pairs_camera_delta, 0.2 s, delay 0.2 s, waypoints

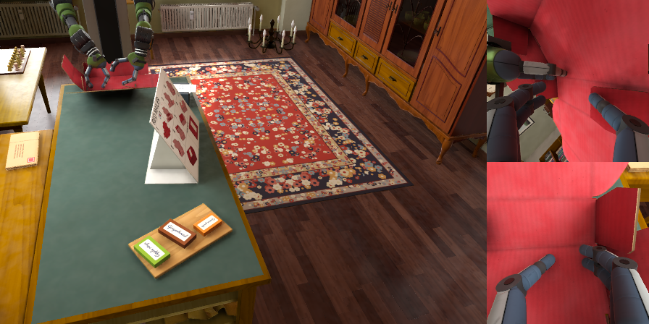R -728 -385 1924, 2 100 -1, -95 2 -32, 38, tips 0 -28 146, 12 25 147, -12 28 147. L -616 -428 1915, -78 62 9, 62 76 17, 64, tips 0 41 145, 12 -40 147, -12 -41 147. Base. Camera 942, 6 -79 -61

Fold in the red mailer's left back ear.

R: position x=-3 y=+11 z=+13 rotation rx=+1.1 ry=-0.7 rz=+0.7 grip=+15 thumb thumb_x=+0 thumb_y=-17 thumb_z=+2 index index_x=+0 index_y=+0 index_z=+0 middle middle_x=+0 middle_y=-3 middle_z=+0 | L: position x=-4 y=+9 z=+0 rotation rx=+0.1 ry=-0.3 rz=+0.3 grip=+1 thumb thumb_x=+0 thumb_y=+0 thumb_z=+0 index index_x=+0 index_y=+0 index_z=+0 middle middle_x=+0 middle_y=+0 middle_z=+0 | base forward=+0 left=+0 turn_left=+0.0
